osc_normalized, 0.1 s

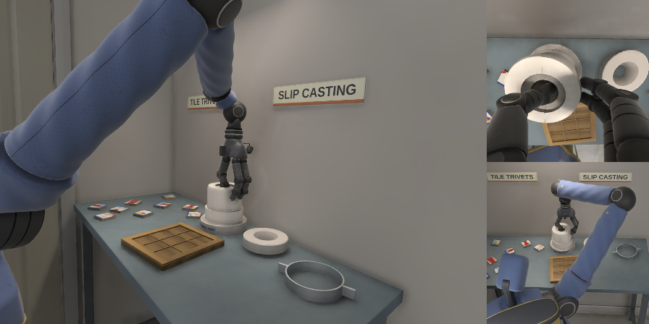R 604 -495 133, -3 -1 -100, -52 -86 2, 37, tips 0 -30 177, 15 30 178, -15 30 179. Base. Camera -226 -849 344, 93 35 -12, 36 -93 5

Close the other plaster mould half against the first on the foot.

[-0.003, 0.000, 0.040, 0.000, 0.000, 0.000, 0.33, 0.000, -0.022, 0.002, 0.000, 0.012, 0.003, 0.000, 0.018, -0.001, 0.000, 0.000, 0.000]
